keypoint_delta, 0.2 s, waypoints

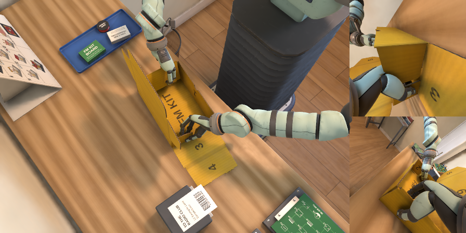R -39 937 555, -8 100 -4, 47 0 -88, 27, tips 13 19 104, 17 58 105, 3 60 105. L 22 951 337, -58 67 -47, 60 -5 -80, 0, tips 13 -31 104, 17 -41 105, 4 -43 104. Base. Camera 979, -1 92 40, 100 1 0

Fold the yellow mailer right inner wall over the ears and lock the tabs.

R498513509507500472482500519t501513498i500489498m500494499 L500502499500499500500499500t505476489i498516492m500507496 B500500500
